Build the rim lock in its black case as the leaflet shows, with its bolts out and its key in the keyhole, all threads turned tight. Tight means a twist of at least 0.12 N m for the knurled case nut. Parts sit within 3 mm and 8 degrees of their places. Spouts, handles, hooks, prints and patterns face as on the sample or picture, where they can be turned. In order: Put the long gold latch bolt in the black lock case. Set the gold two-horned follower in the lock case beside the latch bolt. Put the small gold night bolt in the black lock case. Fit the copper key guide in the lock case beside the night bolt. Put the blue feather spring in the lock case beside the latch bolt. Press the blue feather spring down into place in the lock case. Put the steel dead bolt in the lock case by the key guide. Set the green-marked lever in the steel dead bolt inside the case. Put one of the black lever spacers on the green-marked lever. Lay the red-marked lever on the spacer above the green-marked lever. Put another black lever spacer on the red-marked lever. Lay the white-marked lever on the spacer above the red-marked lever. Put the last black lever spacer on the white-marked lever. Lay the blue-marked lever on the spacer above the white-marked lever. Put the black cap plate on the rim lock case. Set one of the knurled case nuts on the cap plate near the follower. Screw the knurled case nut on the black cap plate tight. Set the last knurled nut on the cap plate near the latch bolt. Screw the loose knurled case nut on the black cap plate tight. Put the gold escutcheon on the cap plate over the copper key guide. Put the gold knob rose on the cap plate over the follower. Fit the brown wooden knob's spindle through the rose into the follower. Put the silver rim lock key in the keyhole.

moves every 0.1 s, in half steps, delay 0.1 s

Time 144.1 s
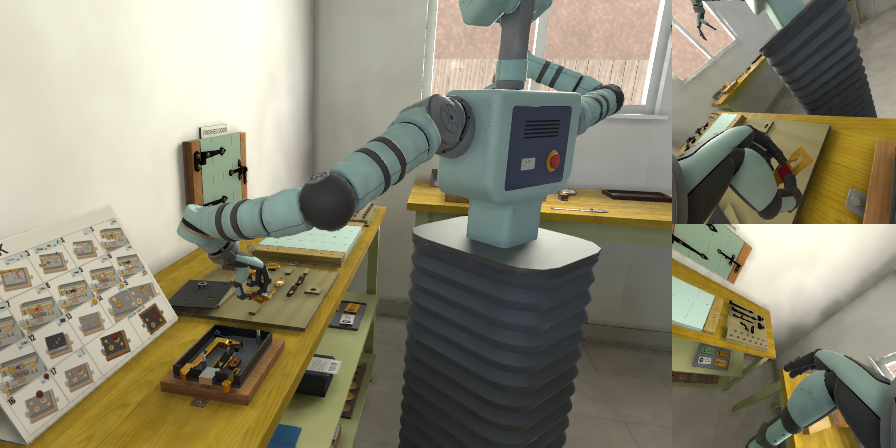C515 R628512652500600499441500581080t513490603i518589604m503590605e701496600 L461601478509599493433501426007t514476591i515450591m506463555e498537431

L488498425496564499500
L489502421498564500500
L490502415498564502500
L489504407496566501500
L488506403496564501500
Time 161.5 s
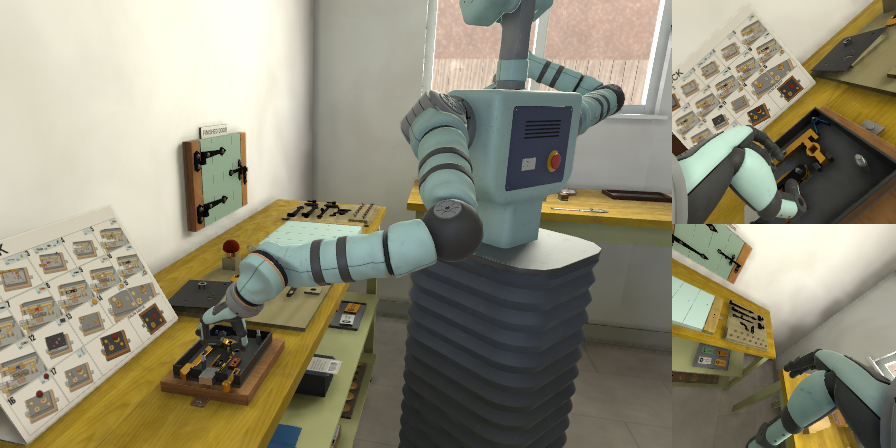C515 R628512652500600500441500581080t513490603i518589604m503590605e701496600 L454606437502599512598500480018t514482591i514440592m506463562e544543413

L514484598502496500500e505534519
L513488602502496500500e502546527
L514490600502496500500e493546531
L514492600502496498500e488548535
L514492600500494498500
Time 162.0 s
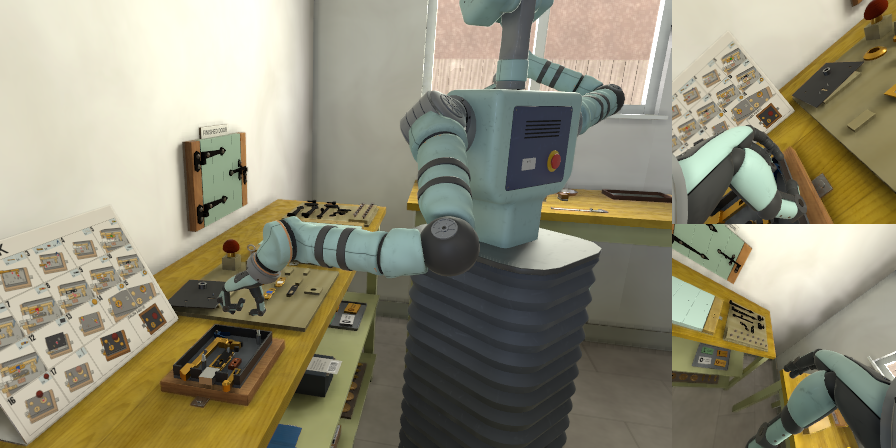C515 R628512652500600499441500581080t513490603i518589604m503590605e701496600 L458603463502599512599500484018t513482591i514439592m506463562e544552419

L514496600500494500500
L513496602502494500500
L513498602502494498500
L514500600502496498500
L514500600500496500500
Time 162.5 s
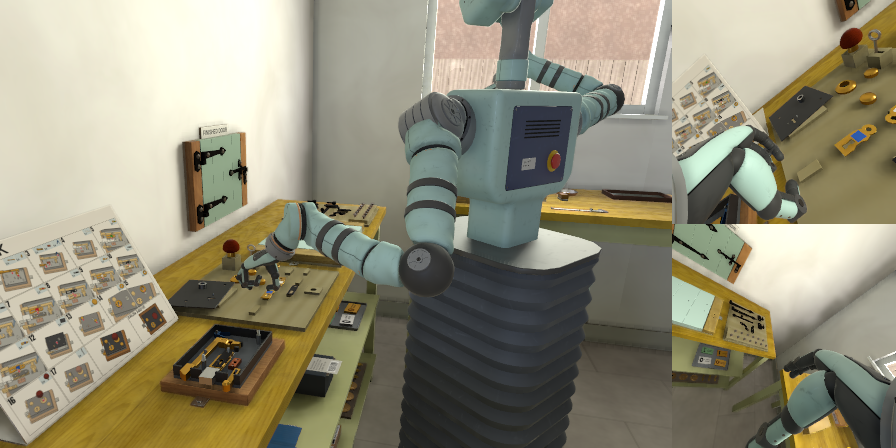C515 R628512652500600499441500581080t513490603i518589604m503590605e701496600 L462602491502599513599500490018t513482591i514439592m506463562e539567433

L516502600500496500500
L516506598502496500500
L514508596502496500500
L513510589
L511514577500498498500
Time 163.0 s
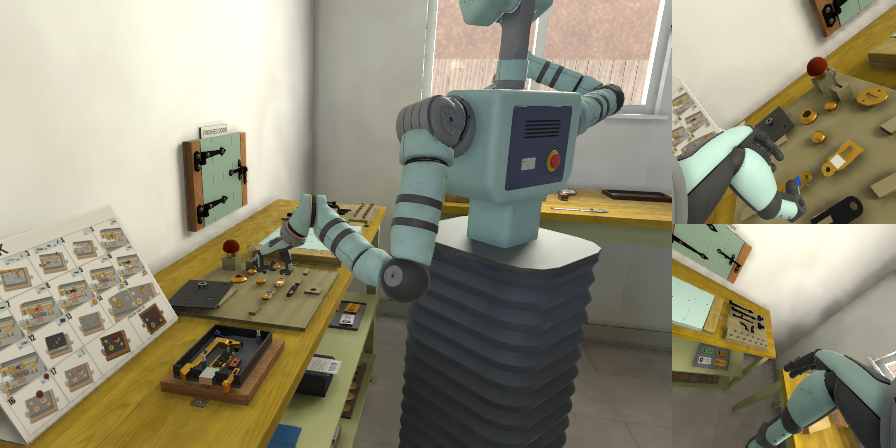C515 R628512653500600499441500581080t513490603i518589604m503590605e701496600 L466603518501599514600500494018t513482591i514439592m506463562e535580455

L506518548
L502518523
L501510506
L500502498
hold
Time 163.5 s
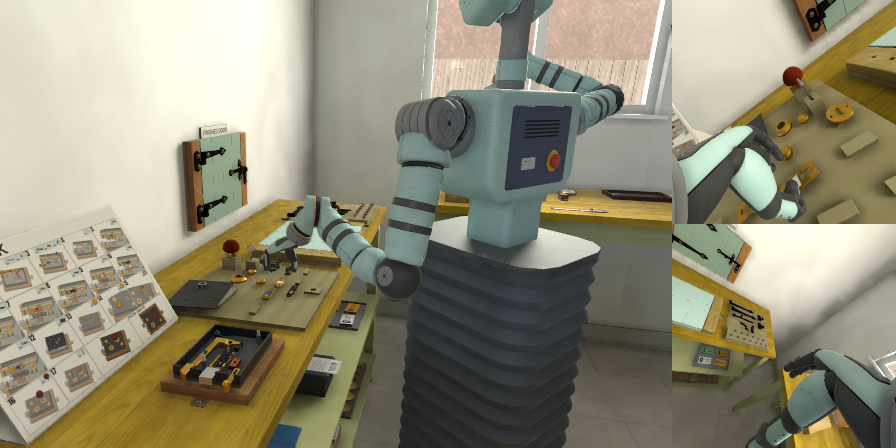C515 R628512653500600499441500581080t513490603i518589604m503590605e701496600 L468608531501599514600499495018t513482591i514439592m506463562e534583465

hold
hold
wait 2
L499498496
hold
hold
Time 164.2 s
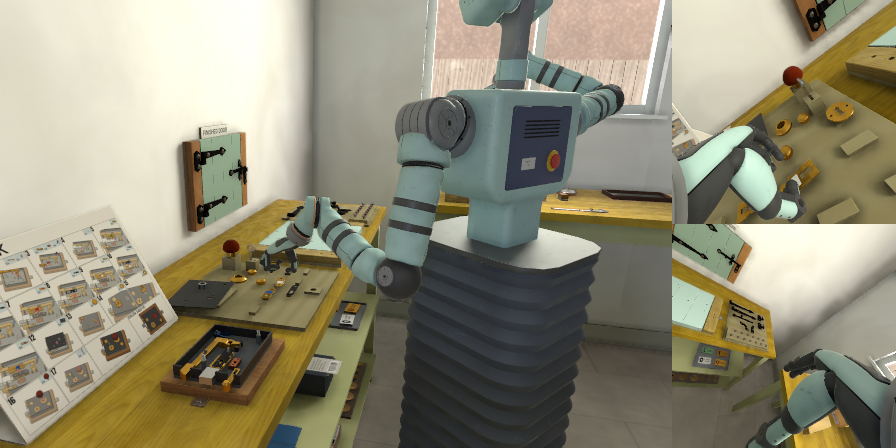C515 R628512653500600499441500581080t513490603i518589604m503590605e701496600 L468608530501599514600499495018t513482591i514439592m506463562e534583465

hold
Le507502505
Le525508522
Le538512539
Le536512539
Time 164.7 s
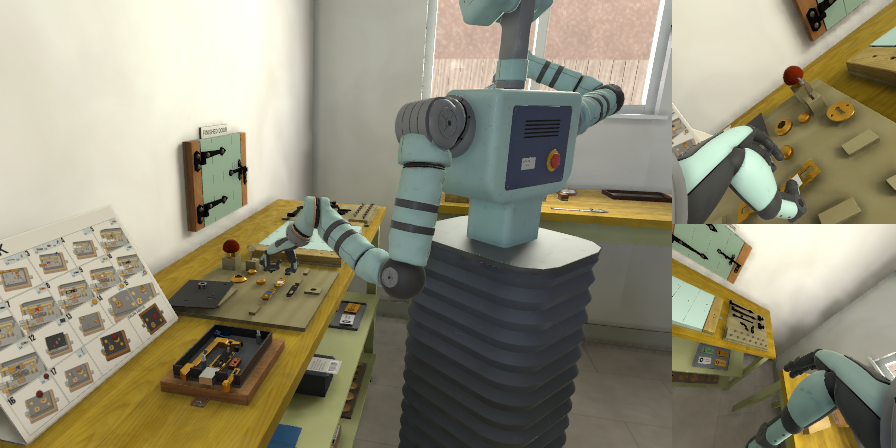C515 R628512653500600499441500581080t513490603i518589604m503590605e701496600 L468608530501599514600499495018t513482591i514439592m506463562e536583467

hold
hold
hold
L498502498
L498514498e494496485
L498526500500498502500e485492471
